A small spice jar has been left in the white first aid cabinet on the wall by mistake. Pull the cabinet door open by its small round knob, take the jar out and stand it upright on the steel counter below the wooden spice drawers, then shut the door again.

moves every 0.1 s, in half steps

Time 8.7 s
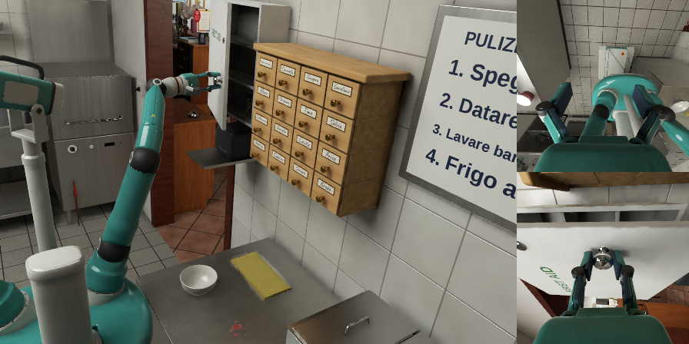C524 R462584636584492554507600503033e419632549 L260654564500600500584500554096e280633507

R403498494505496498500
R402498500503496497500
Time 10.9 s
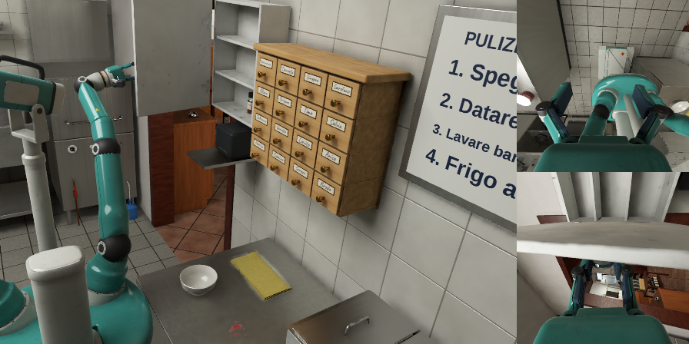C524 R388583665580477555519597514033e375641587 L260654564500600500584500554096e280633507

hold
hold
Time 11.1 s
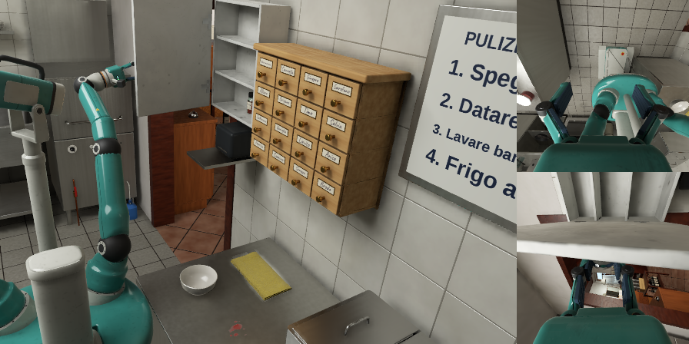C524 R388583665580476555519597514034e376640586 L260654564500600500584500554096e280633507

hold
R500496500501500498500
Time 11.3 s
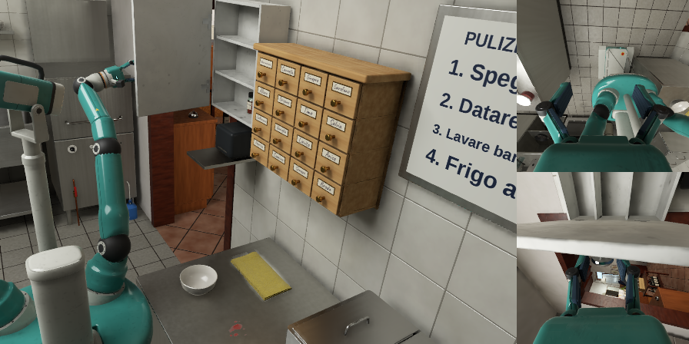C524 R387584665579476556520597514052e376640586 L260654564500600500584500554096e280633507

R503496499
R498498495500500500508
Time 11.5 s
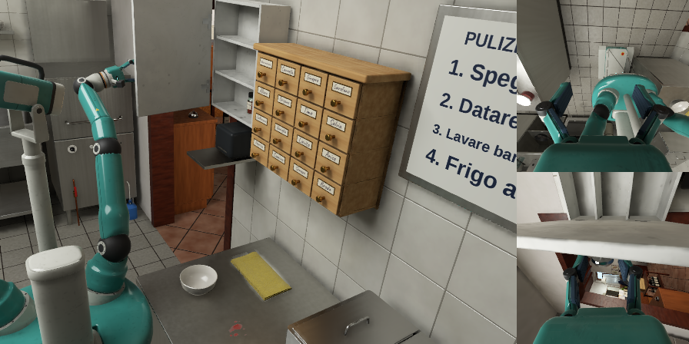C524 R388584665579475555520597514051e376640586 L260654564500600500584500554096e280633507

R476502479
R455506464
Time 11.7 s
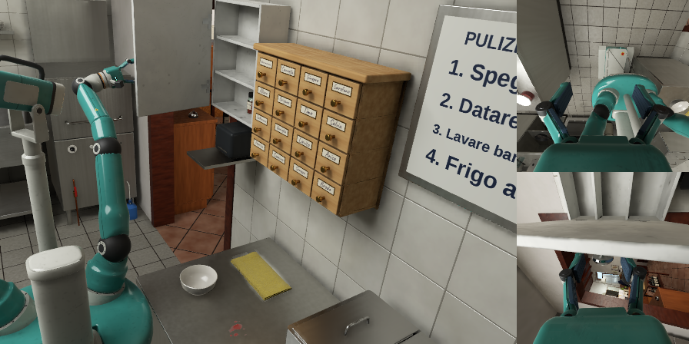C524 R385584663579475556520597514059e376639585 L260654565500600500584500554096e280633507

R436512445
R435516434494500500525
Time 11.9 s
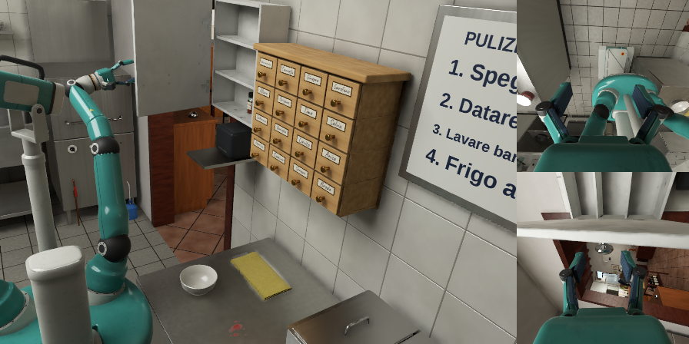C524 R378586657579475556520597514059e375638582 L260654564500600500584500554096e280633507

R468518430482498497500
R513520434470496494500
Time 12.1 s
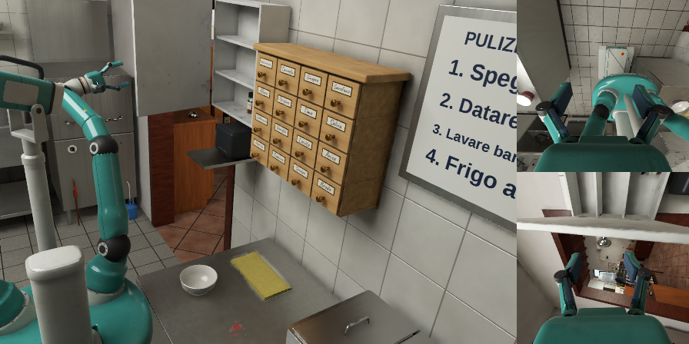C524 R373588650578477558522597508076e378635577 L259654564500600500584500554096e280633507

R546520441464494493500
R558518450462494493500
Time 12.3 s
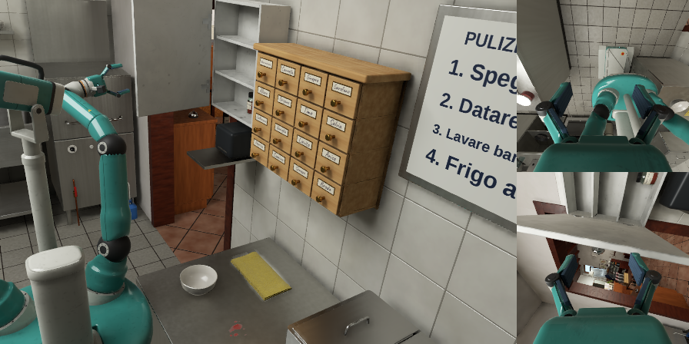C524 R378590643576483563525597496084e387632571 L260654564500600500584500554096e280633507

R561518458463496491500
R566518467463496489500
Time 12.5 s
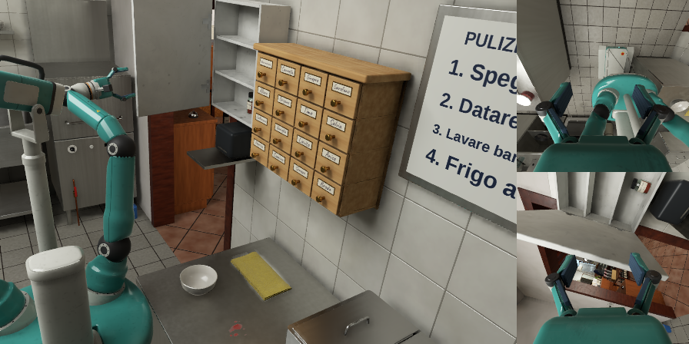C524 R384593638574489566529594483084e396630567 L260654564500600500584500554096e280633507

R575518477463496489500
R582518486464498487500
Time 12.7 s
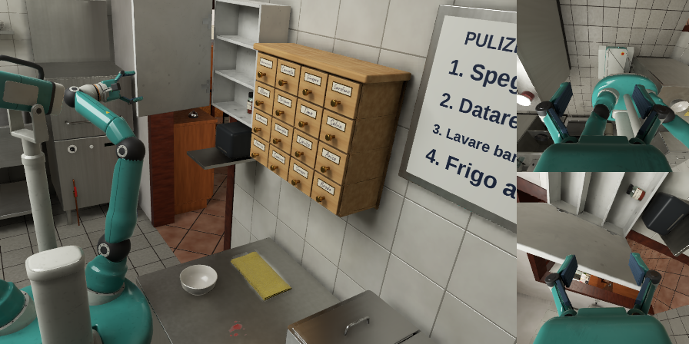C524 R392595636573495569534589471084e405630563 L260654564500600500584500554096e280633507

R587520495466498483500
R589520505467498480500
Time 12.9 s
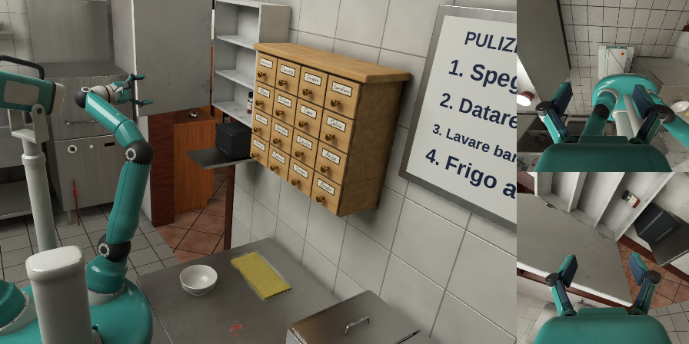C524 R402597635572499570540582459084e413631559 L260654564500600500584500554096e280633507

R594520513468498478500
R600520520470498479500
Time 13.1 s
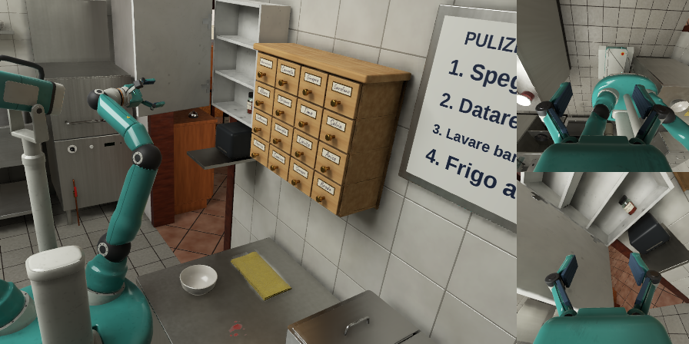C524 R410599637572501570546575452084e419633555 L260654564500600500584500554096e280633507

R602518525472500478500
R602518532473500476500
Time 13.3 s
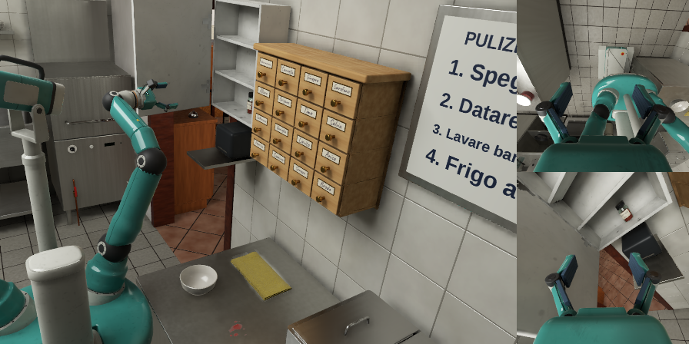C524 R424602640572502570553562443084e423633551 L260654564500600500584500554096e280633507

R599518537473498476500
R599518539476498475500
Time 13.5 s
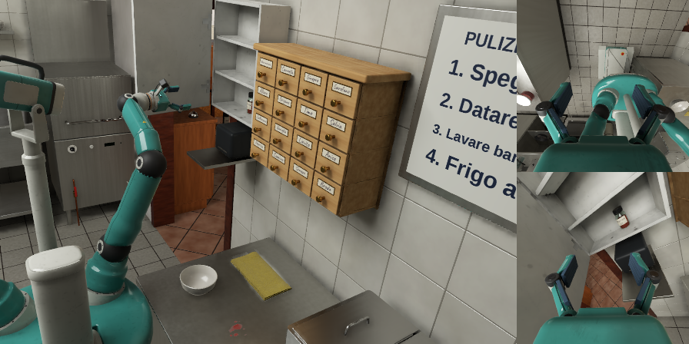C524 R435605644572503570559550437084e424633546 L260654564500600500584500554096e280633507

R598516541478498476500
R598516541478498476500
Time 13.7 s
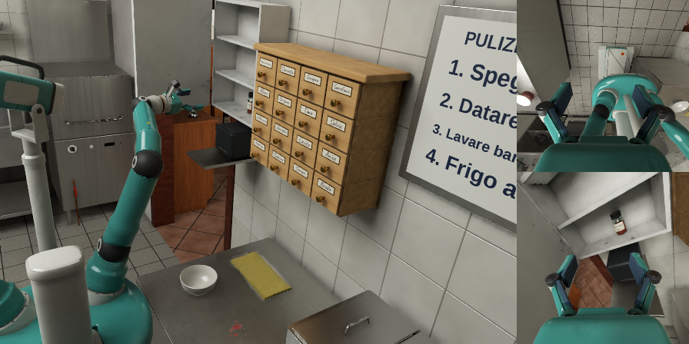C524 R446607649572502570564539434084e421632544 L260654564500600500584500554096e280633507

R599518544479498474500
R598518545479498474500
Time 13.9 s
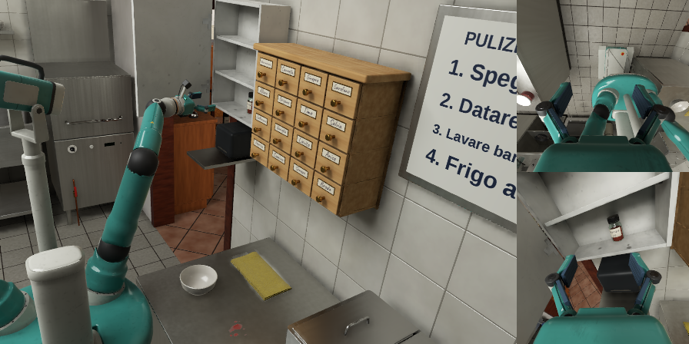C524 R457609654571500570568526431084e417631545 L260654564500600500584500554096e280633507

R596518545480498476500
R591516540481500477500
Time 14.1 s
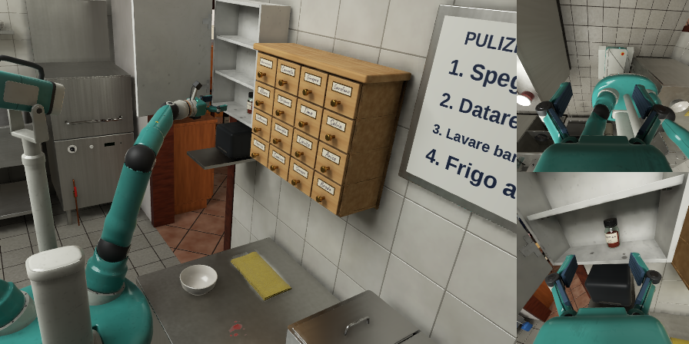C524 R468611659571499571570514430084e414630550 L260654564500600500584500554096e280633507

R574512531484500480500
R554510522488500486500
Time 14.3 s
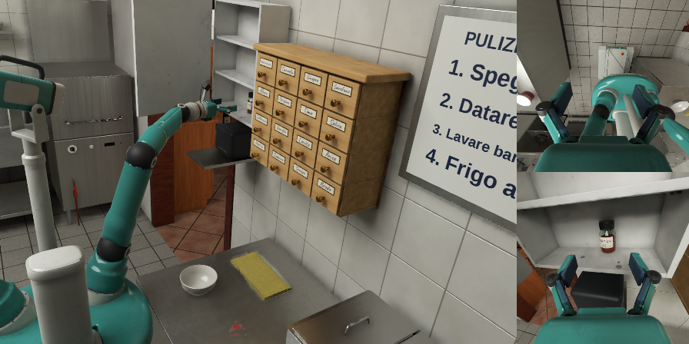C524 R476613663570498571571504430084e414631555 L260654564500600500584500554096e280633507

R528504512494500493500
R508500506
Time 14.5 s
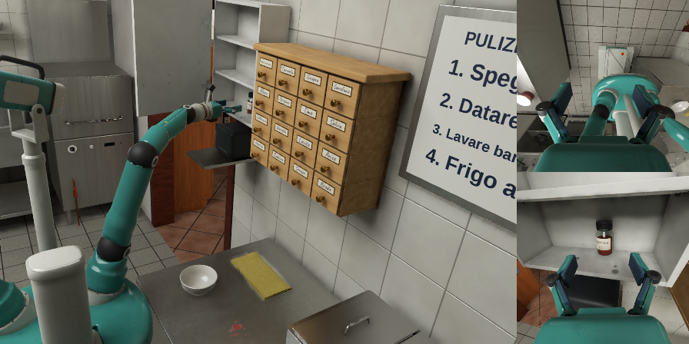C524 R480614664570498571571500430084e415631557 L260654564500600500584500554096e280633507

R502496501
hold
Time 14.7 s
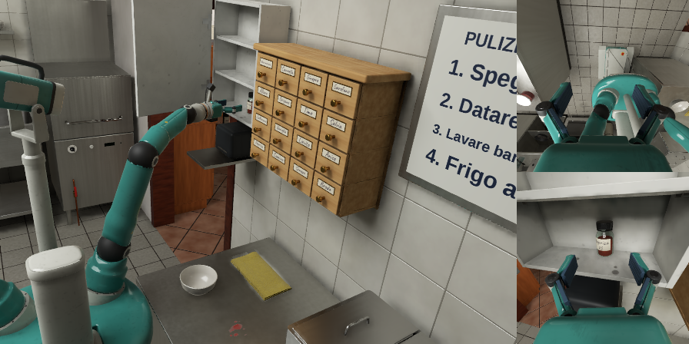C524 R480614664570498571571500430084e415631557 L260654564500600500584500554096e280633507

R504498502
R519498517499500502500
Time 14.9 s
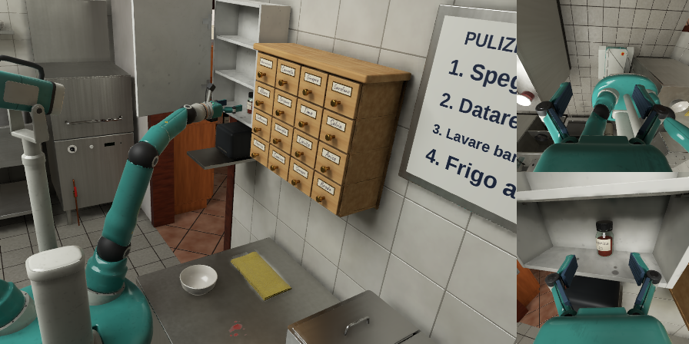C524 R480614664570498571571500430084e415631558 L260654564500600500584500554096e280633507

R537498531
R551498543497502501500
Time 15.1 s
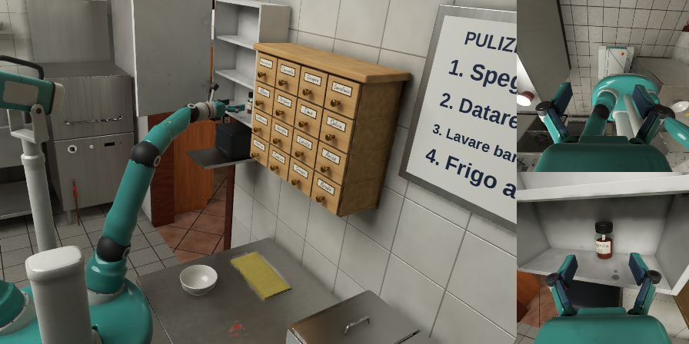C524 R484613668570499571571500430084e416633563 L260654564500600500584500554096e280633507

R560496549497502501500
R557496550499500502500
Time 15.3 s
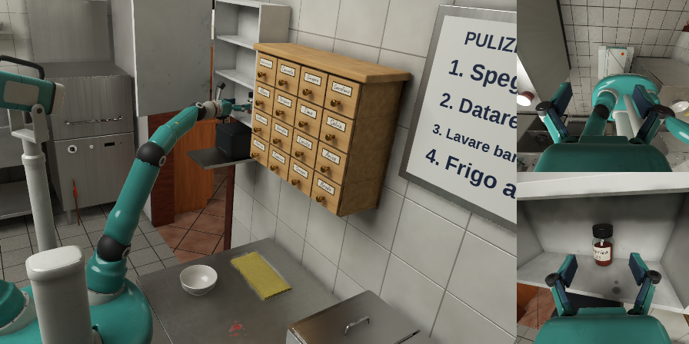C524 R489614672571500570570500429084e419637572 L260654564500600500584500554096e280633507

R550496547
R542496539
